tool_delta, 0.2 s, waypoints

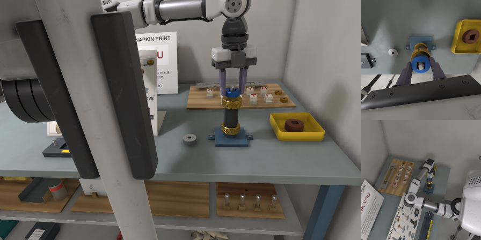R 135 238 590, 1 100 0, 99 -1 12, 44. Base. Camera 407, -4 48 87, 100 7 0

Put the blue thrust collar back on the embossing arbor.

R500500502500500500490 B500500500
